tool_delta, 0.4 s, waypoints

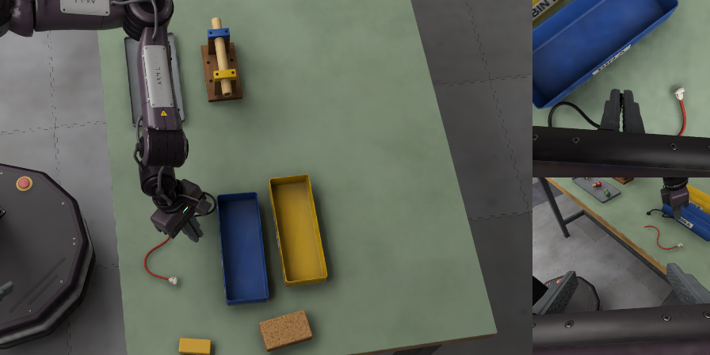R -428 1516 451, 51 59 63, 83 -13 -55, 110. L -50 1699 596, 34 91 -25, -58 0 -81, 4. Camera 1764, 5 92 39, 100 -6 0

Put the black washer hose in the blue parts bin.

R500500500500500500500 L539436365503499493501
